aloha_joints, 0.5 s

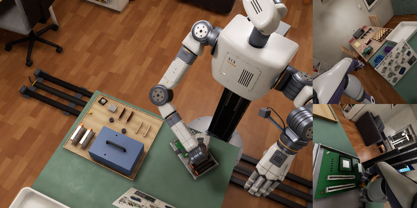R joints 50 8 -92 76 91 -99 -147, 300 9 37, -24 21 -95, -83 -56 9, 10, tips 15 32 124, 24 58 126, 7 56 127, -10 40 66, -22 39 59. L joints 109 54 -66 104 82 -101 47, 522 260 602, 0 0 -100, -100 0 0, 96, tips 15 12 123, 21 -106 124, 4 -106 125, -13 -107 122, -28 -104 102. Torso joints 784. Base. Camera 954 171 1487, -42 -30 -86, -62 79 3
[1.899, 0.943, -1.148, 1.812, 1.427, -1.770, 0.815, 1.00, 0.015, 0.012, 0.123, 0.021, -0.106, 0.124, 0.004, -0.106, 0.125, -0.013, -0.107, 0.122, -0.028, -0.104, 0.102, 0.869, 0.136, -1.609, 1.329, 1.584, -1.719, -2.569, 0.11, 0.015, 0.032, 0.124, 0.024, 0.058, 0.126, 0.007, 0.056, 0.127, -0.010, 0.040, 0.066, -0.022, 0.039, 0.059, 0.784, 0.000, 0.000, 0.000]

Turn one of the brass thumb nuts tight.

[1.899, 0.942, -1.148, 1.809, 1.427, -1.771, 0.815, 1.00, 0.015, 0.012, 0.123, 0.021, -0.106, 0.124, 0.004, -0.106, 0.125, -0.013, -0.107, 0.122, -0.028, -0.104, 0.102, 0.683, 0.464, -1.409, 1.642, 1.564, -1.220, -1.947, 0.00, 0.017, 0.049, 0.119, 0.022, 0.047, 0.122, 0.006, 0.049, 0.121, -0.010, 0.040, 0.061, -0.021, 0.040, 0.056, 0.783, 0.000, 0.000, 0.000]
